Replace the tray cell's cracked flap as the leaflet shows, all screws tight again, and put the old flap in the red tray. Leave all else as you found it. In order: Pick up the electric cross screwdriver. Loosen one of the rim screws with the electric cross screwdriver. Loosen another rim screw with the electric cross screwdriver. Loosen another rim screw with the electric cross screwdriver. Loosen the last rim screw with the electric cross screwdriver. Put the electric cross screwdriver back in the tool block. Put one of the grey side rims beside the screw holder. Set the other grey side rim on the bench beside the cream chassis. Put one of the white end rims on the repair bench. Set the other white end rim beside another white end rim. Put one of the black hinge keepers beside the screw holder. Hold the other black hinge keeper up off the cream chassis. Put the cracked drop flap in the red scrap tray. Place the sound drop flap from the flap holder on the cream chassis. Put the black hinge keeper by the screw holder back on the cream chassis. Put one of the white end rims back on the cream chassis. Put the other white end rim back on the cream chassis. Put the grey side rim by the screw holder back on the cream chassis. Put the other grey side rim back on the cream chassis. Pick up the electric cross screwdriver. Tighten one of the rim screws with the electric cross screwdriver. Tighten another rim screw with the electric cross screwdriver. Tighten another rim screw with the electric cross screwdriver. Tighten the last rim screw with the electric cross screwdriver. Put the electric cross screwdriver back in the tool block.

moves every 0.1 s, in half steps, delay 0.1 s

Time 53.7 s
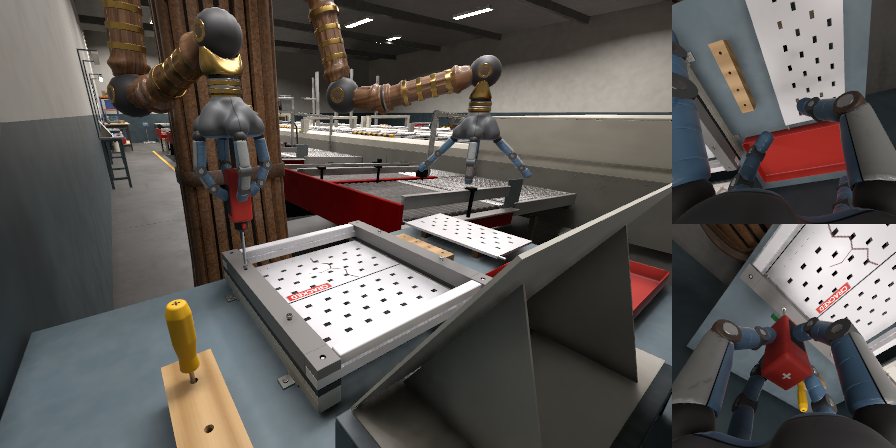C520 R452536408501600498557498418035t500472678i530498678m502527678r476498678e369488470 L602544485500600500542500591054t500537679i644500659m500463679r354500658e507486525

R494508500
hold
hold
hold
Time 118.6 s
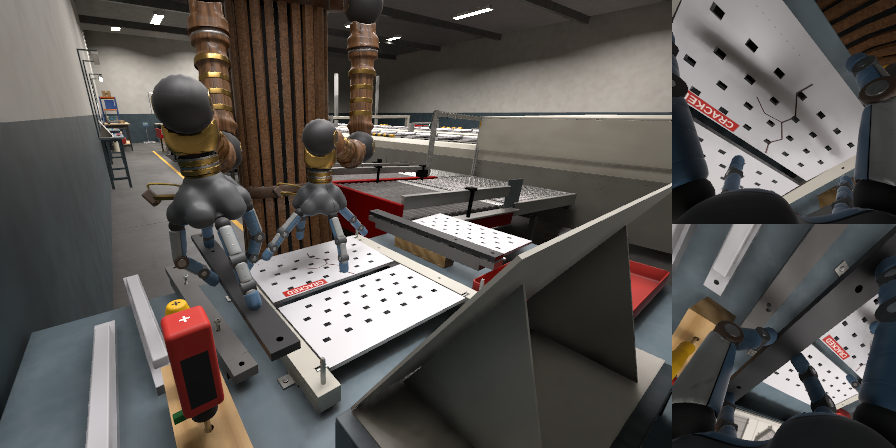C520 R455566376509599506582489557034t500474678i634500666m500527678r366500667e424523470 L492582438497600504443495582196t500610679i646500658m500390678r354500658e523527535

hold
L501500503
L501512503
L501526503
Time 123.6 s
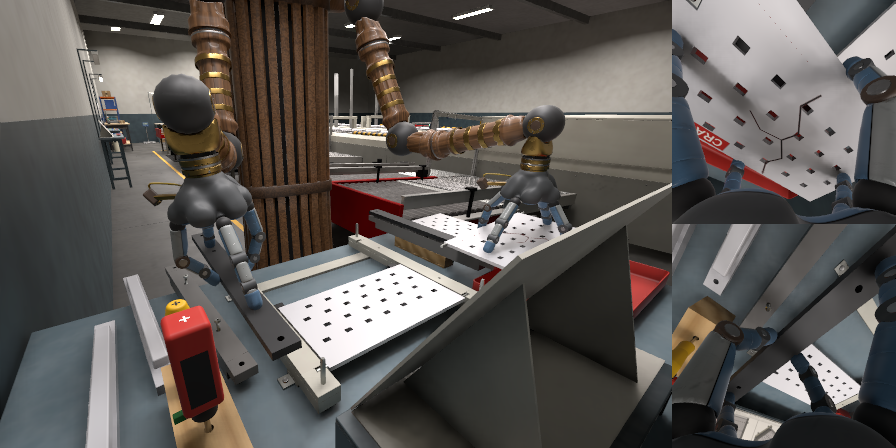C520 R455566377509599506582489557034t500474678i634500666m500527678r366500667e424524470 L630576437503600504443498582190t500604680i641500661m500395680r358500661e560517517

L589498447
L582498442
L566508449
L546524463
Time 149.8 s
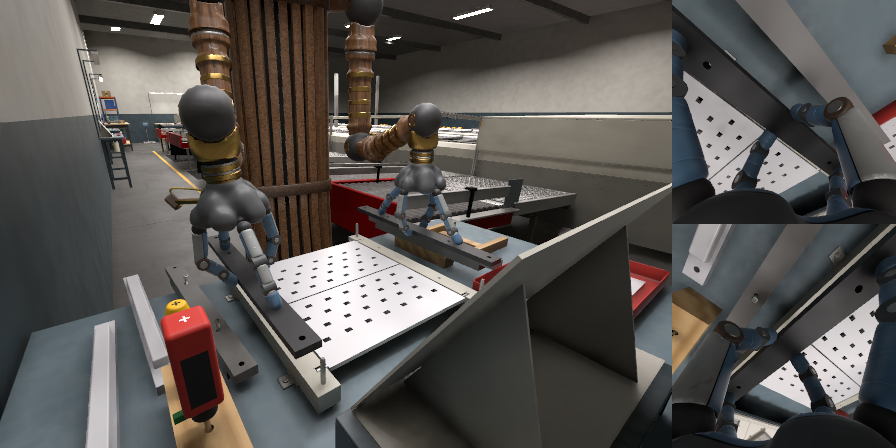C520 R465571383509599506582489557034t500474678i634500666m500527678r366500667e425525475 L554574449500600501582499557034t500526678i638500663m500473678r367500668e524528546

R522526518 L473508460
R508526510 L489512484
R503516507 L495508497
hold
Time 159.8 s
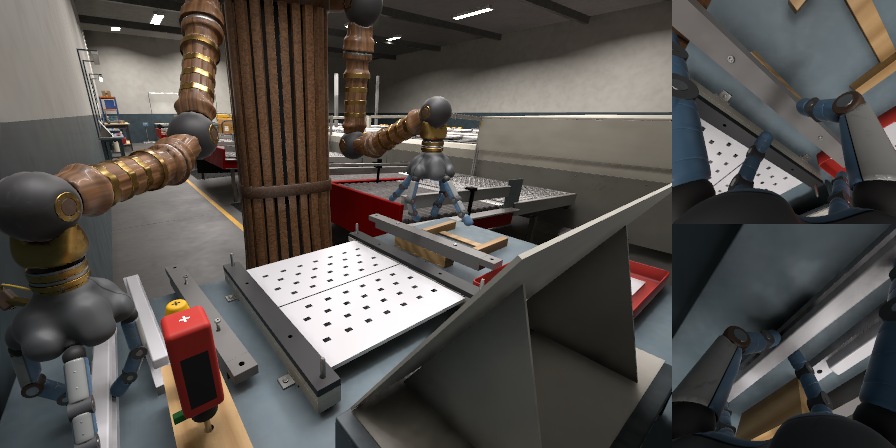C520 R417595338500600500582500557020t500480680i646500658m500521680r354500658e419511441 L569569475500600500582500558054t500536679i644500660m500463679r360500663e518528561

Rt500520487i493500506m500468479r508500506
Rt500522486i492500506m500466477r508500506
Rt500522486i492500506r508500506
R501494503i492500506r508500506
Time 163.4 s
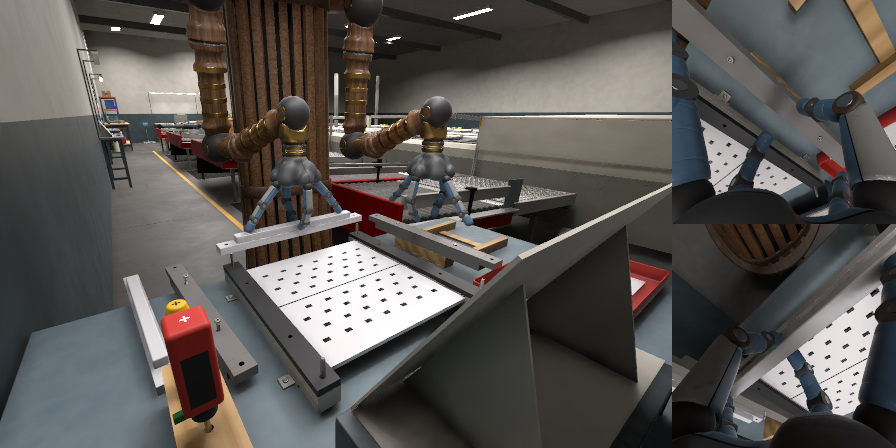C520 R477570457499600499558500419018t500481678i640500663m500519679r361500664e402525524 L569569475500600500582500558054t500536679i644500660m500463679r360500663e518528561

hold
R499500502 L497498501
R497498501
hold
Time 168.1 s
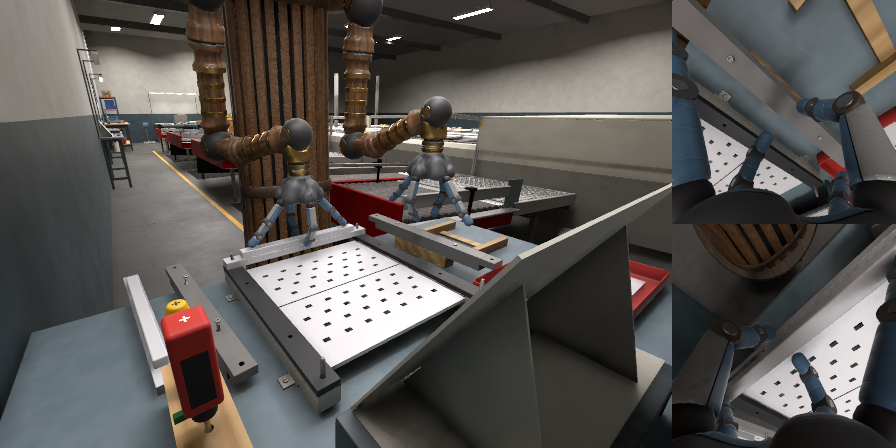C520 R478581459500600499557499418040t500470679i647500657m500530679r353500656e399525527 L569569475500600500582500558054t500536679i644500660m500463679r360500663e518528560

R497460501r500500499
R492460498500496500500r502500501
R482468487500490500500r501500501
R468480471500482500500
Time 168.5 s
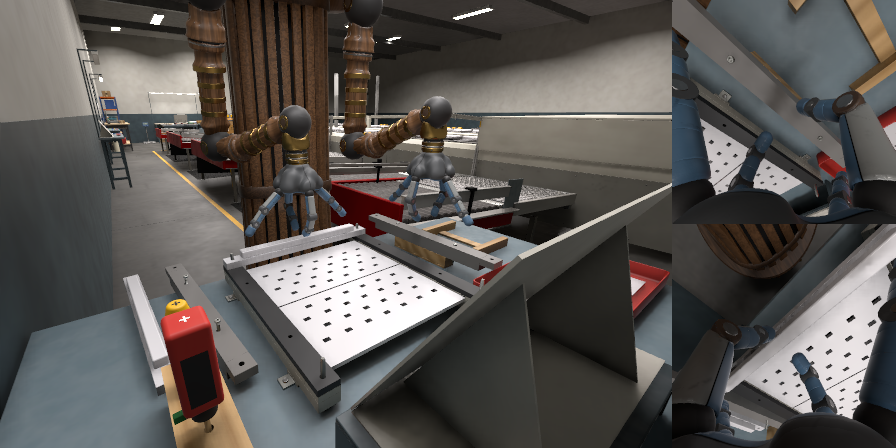C520 R475573456501600499562498421040t500470679i646500658m500530679r354500657e400525526 L569569475500600500582500558054t500536679i644500660m500463679r360500663e518528561

R454490460500472500500
R445496452500466500500
R441498447499464502500
R441498447499464502500
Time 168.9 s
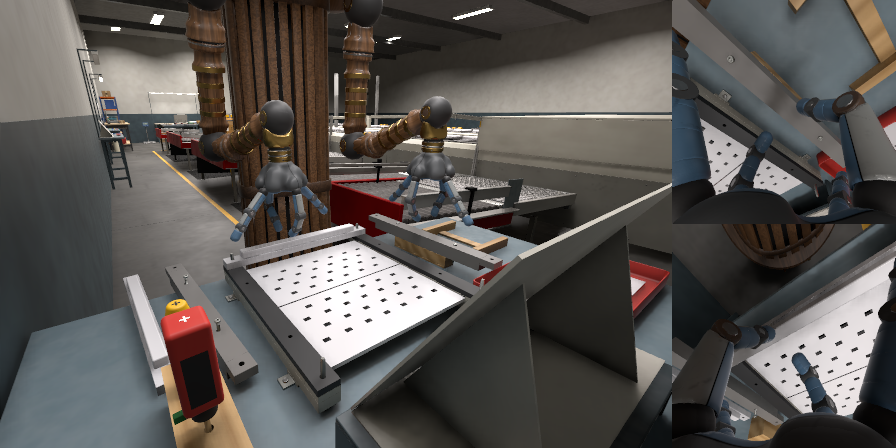C520 R463572445501600499580498441040t500470679i646500658m500530679r354500657e398525524 L569569475500600500582500558054t500536679i644500660m500463679r360500663e518528561

R441500447499464502500
R439500446499464502500
R441498447499464502500
R441498447499464502500
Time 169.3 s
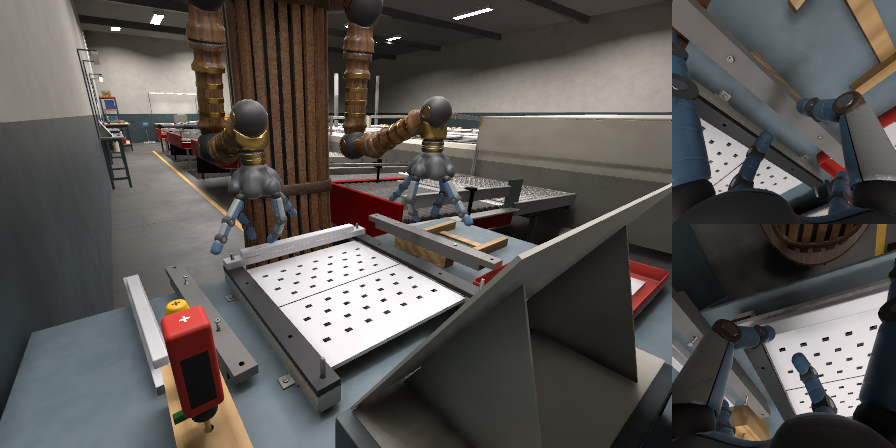C520 R450572433501600500594499466040t500470679i646500658m500530679r354500657e398526521 L569569475500600500582500558054t500536679i644500660m500463679r360500663e518528561

R441500447499464502500
R438500448499464502500
R441498447499464502500
R441498447499464502500
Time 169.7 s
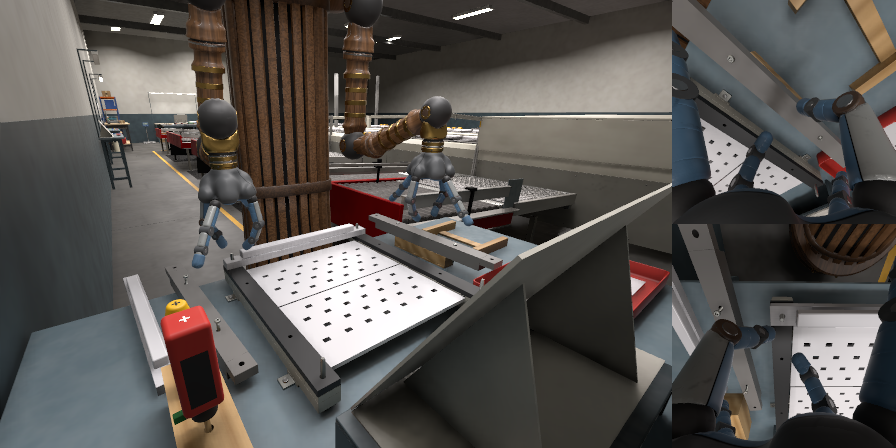C520 R438572422501600500600499491040t500470679i646500658m500530679r354500657e400527516 L569569474500600500582500558054t500536679i644500660m500463679r360500663e518528561

R441498447499464502500
R441500447499464502500
R441498447497464501500
R440498449497464501500
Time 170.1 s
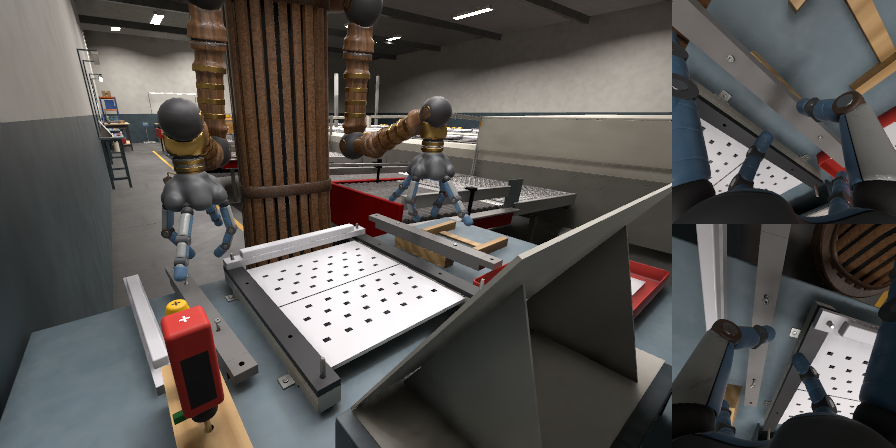C520 R425572409501600501598498520040t500470679i646500658m500530679r354500657e404528508 L569569474500600500582500558054t500536679i644500660m500463679r360500663e518528561

R440498449498464503500
R443498448498464503500
R443502448499466502500
R443504448499466502500
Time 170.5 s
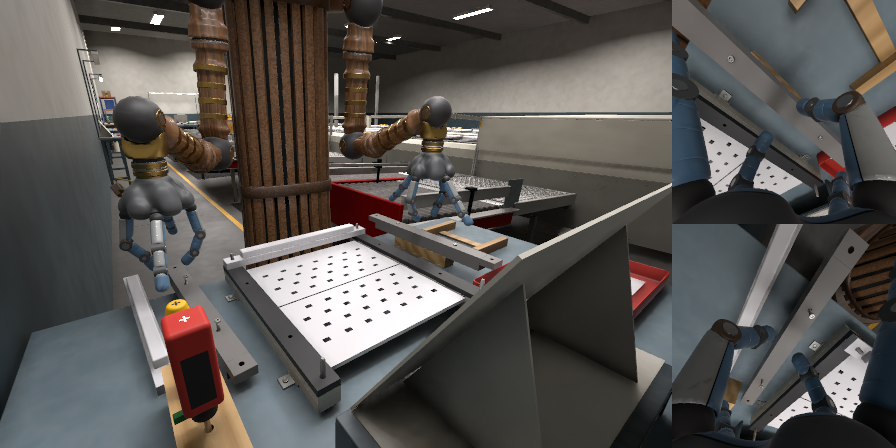C520 R411572397501600501589499546040t500470679i646500658m500530679r354500657e409528497 L569569474500600500582500558054t500536679i644500660m500463679r360500663e518528561

R450514455496470502500
R463530465496476502500
R475540480499486502500
R490540494499494502500
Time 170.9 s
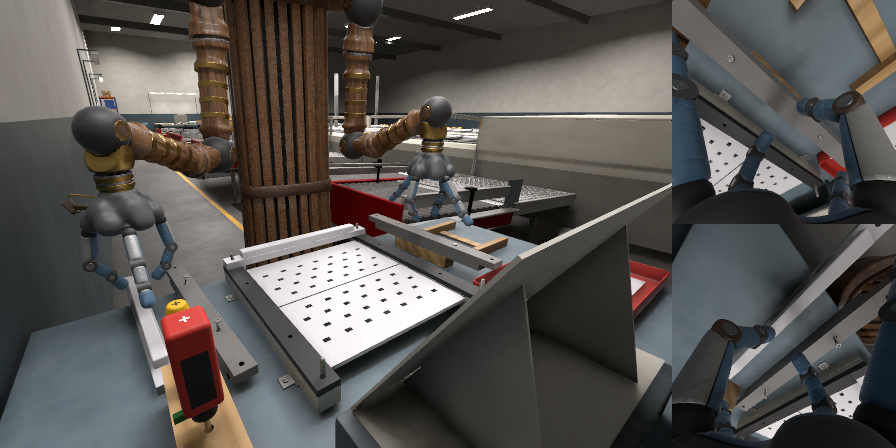C520 R403579389501600501578498562040t500470679i646500658m500530679r354500657e413528490 L569569474500600500582500558054t500536679i644500660m500463679r360500663e518528561

R499530502
R501512503
hold
hold
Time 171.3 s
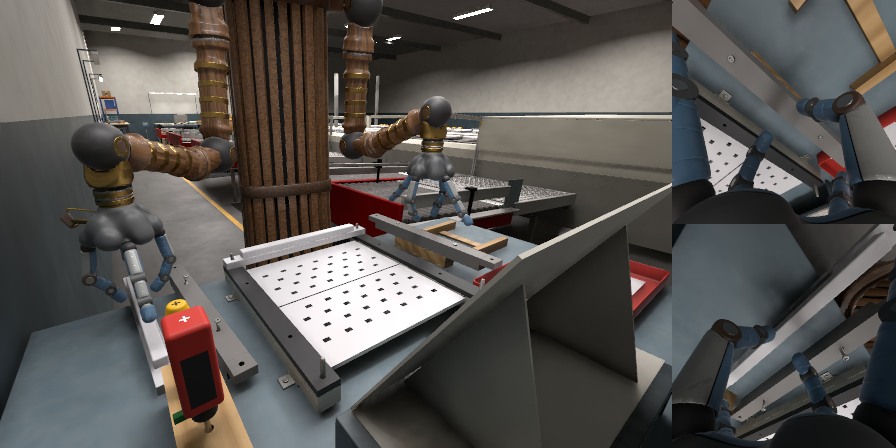C520 R402583389501600500578499563040t500470679i646500658m500530679r354500657e412528491 L569569475500600500582500558054t500536679i644500660m500463679r360500663e518528561

hold
hold
R500512500
R500528500
R500540500
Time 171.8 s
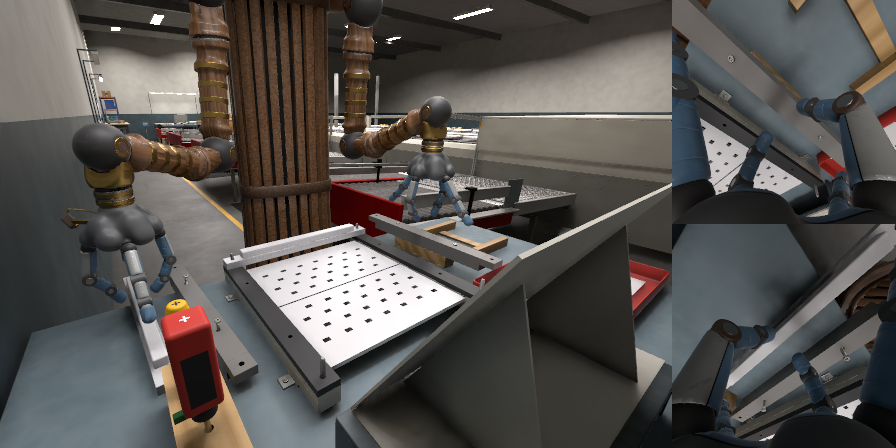C520 R402586389500600500578499563040t500470679i646500658m500530679r354500657e412528491 L569569474500600500582500558054t500536679i644500660m500463679r360500663e518528561

R499546502
R501538503
R501524503
R501512503
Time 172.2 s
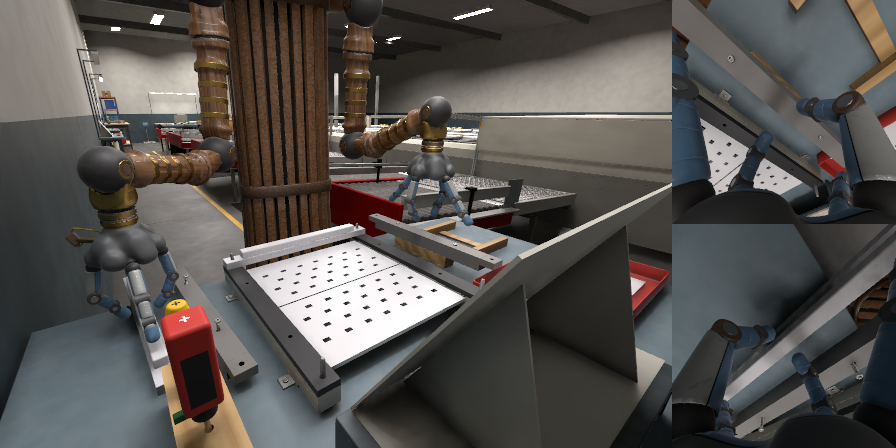C520 R402594389501600501578499563040t500470679i646500658m500530679r354500657e412528492 L569569474500600500582500558054t500536679i644500660m500463679r360500663e518528561

hold
hold
hold
hold
hold
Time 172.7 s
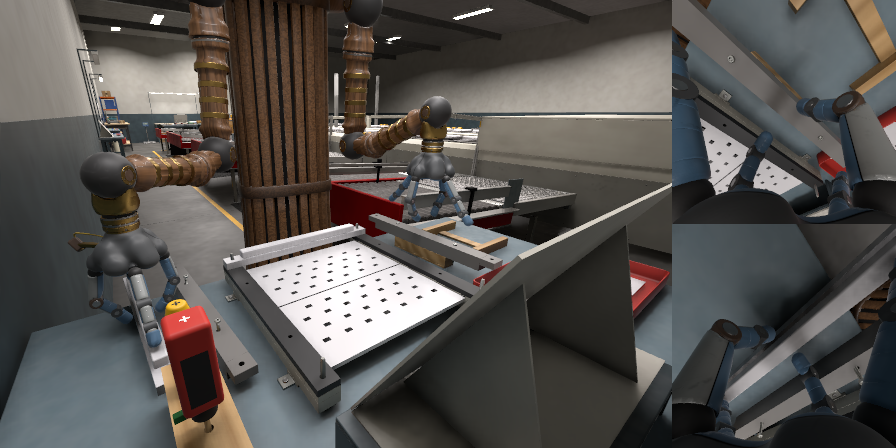C520 R403595389500600500578500563040t500470679i646500658m500530679r354500657e412528492 L569569474500600500582500558054t500536679i644500660m500463679r360500663e518528561

R500496500
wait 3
Rt500505500m500495500
hold
Rt500505500m500495500
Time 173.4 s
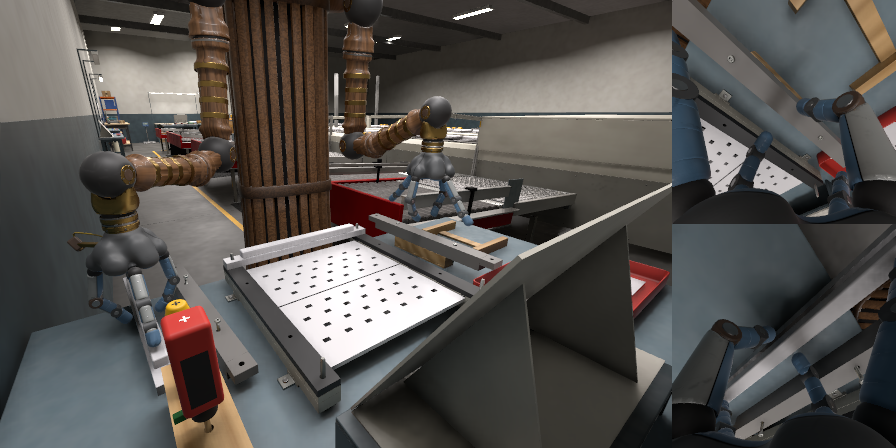C520 R402595388500600500578500563035t500473679i646500658m500528679r354500657e412528492 L569569474500600500582500558054t500536679i644500660m500463679r360500663e518528561

Rt500505500m500494500
Rt500505500m500495500
Rt500505500m500494500
Rt500505500m500494500
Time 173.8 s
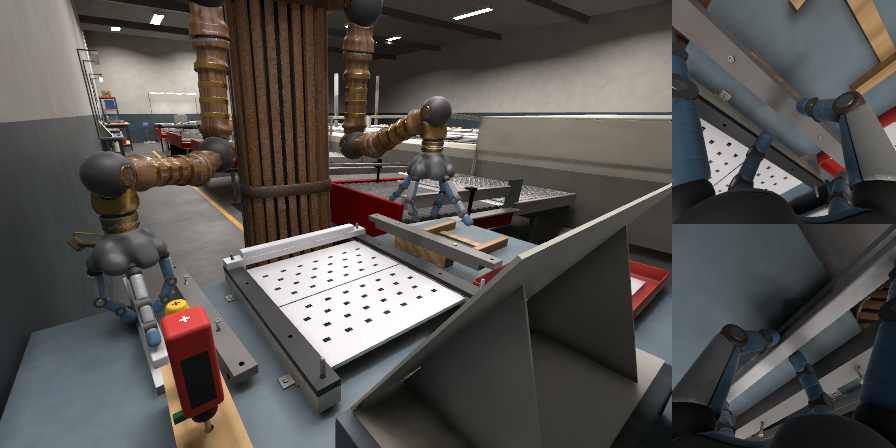C520 R402595388500600500578500563023t500479679i646500658m500522679r354500657e412528492 L569569474500600500582500558054t500536679i644500660m500463679r360500663e518528561

Rt500504498m500494497
Rt500513492i495500504m500481488r505500505
Rt500521486i493500506m500470479r508500506
Rt500523485i492500506m500467477r508500506
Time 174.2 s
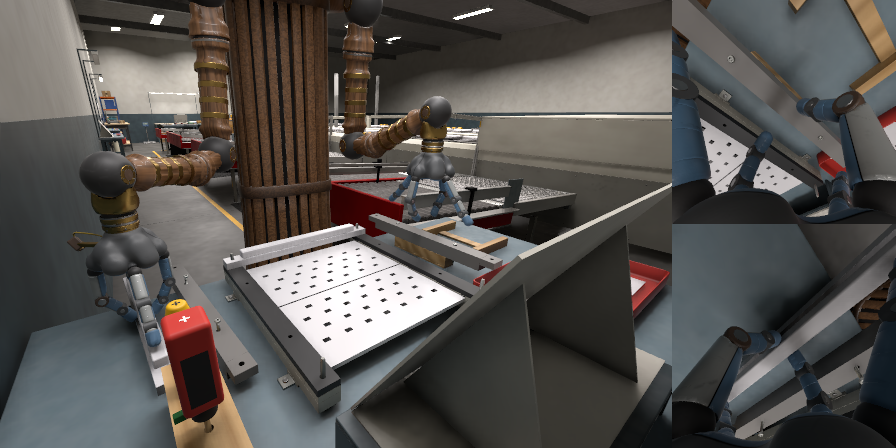C520 R403595388500600500578500563018t500482678i642500661m500519679r358500661e412528492 L569569474500600500582500558054t500536679i644500660m500463679r360500663e518528561

Ri492500506m500466477r508500506
R501492503i492500506r508500506
R501480503
R501464503i492500506m500466476r508500506
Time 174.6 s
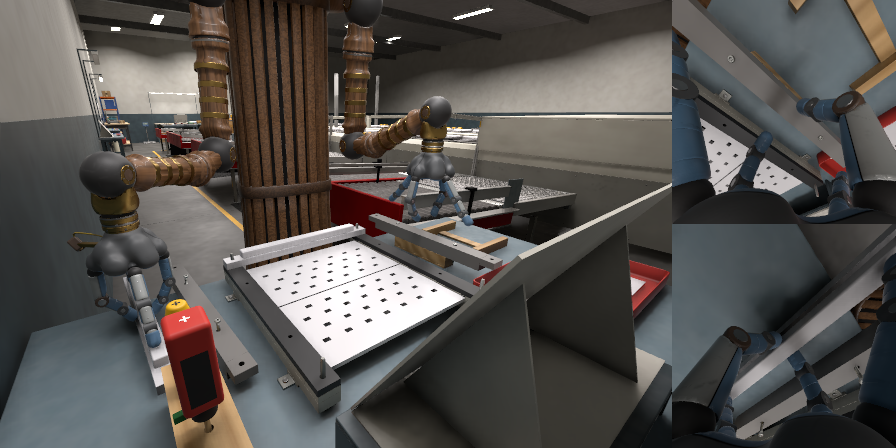C520 R403594389500600500578500563018t500482678i640500663m500519679r361500663e412528492 L569569474500600500582500558054t500536679i644500660m500463679r360500663e518528561

R499444502
R502428501
R505418503500502500500
R521422508500506500500
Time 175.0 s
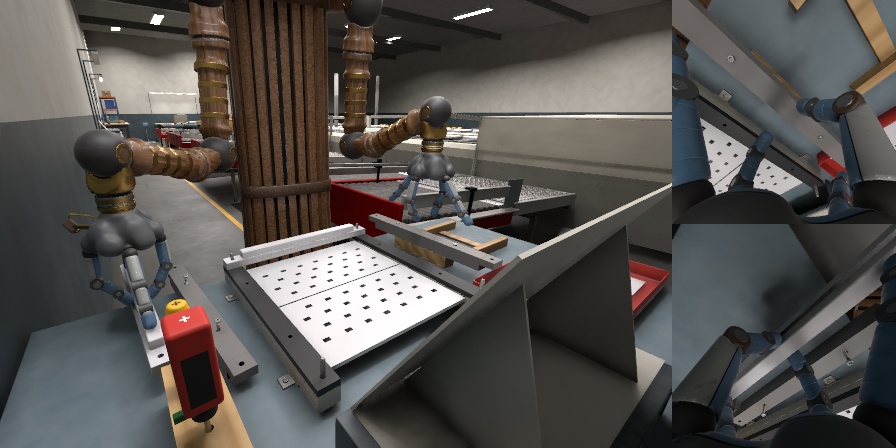C520 R403579389500600499578500562018t500482678i639500663m500519679r361500663e413528491 L569569474500600500582500558054t500536679i644500660m500463679r360500663e518528561

R544438516502514501500
R569458521502522501500
R588480528500530500500
R599492530501532498500
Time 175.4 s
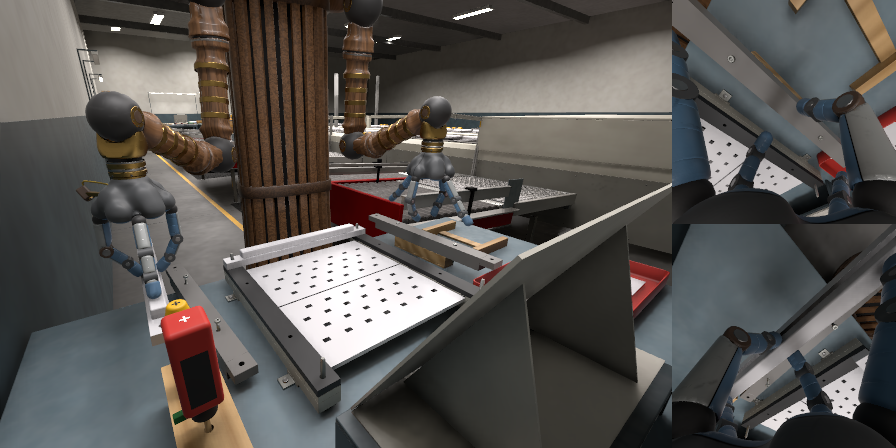C520 R414569392500600499586501551018t500482678i639500663m500519679r361500663e412528493 L569569474500600500582500558054t500536679i644500660m500463679r360500663e518528561

R601496531501532498500
R599498530501532498500
R600498528501532498500
R600498524501532498500
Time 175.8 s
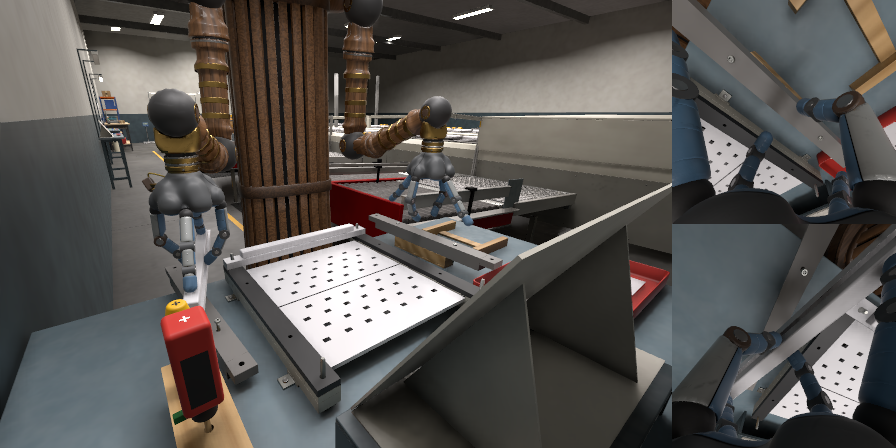C520 R437569399499600499596501528018t500482678i639500663m500519679r361500663e413528496 L569569474500600500582500558054t500536679i644500660m500463679r360500663e518528561

R602498518501532498500
R604496507501534498500
R603496497501534498500
R602498487499534497500
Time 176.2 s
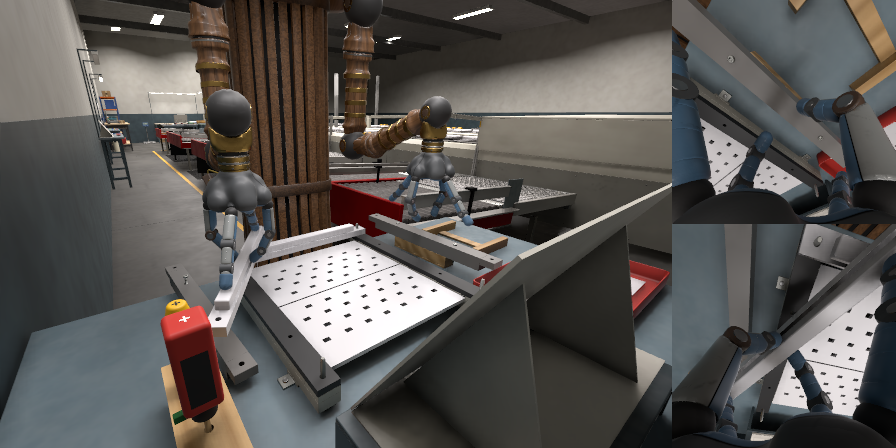C520 R460569401499600500600501501018t500482678i639501663m500519679r361500663e419528491 L569569475500600500582500558054t500536679i644500660m500463679r360500663e518528561

R601498477499534497500
R596496470500534500500
R593494463500532500500
R594494461499532497500e573476453
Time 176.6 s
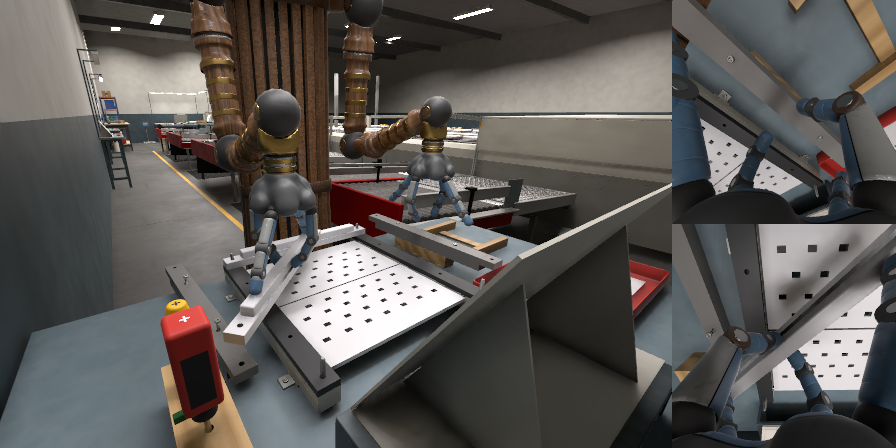C520 R485569394499600501596501471018t500482678i639501663m500519679r361500663e433525480 L569569474500600500582500558054t500536679i644500660m500463679r360500663e518528561

R592496460499532497500
R594496461498532499500
R592494458497532498500
R593494459497532498500
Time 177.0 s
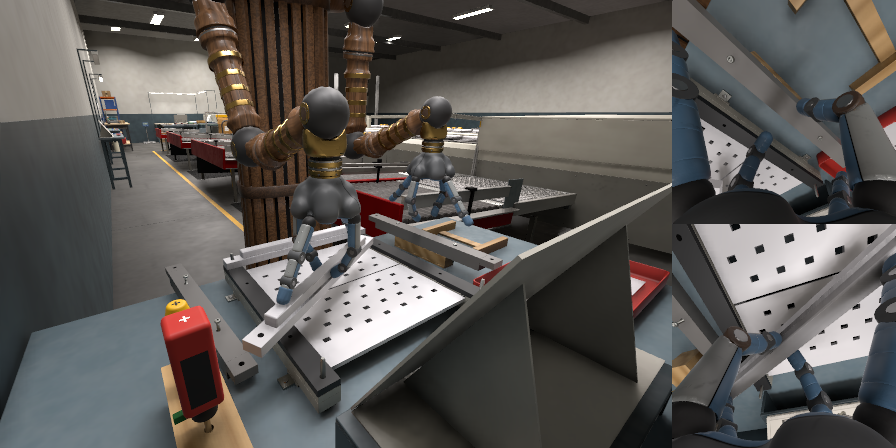C520 R507569385499600501585501448018t500482678i639501663m500519679r361500663e449518469 L569569475500600500582500558054t500536679i644500660m500463679r360500663e518528561

R591496459498532499500
R591496459498532499500
R592494458497532498500
R586494463498530496500
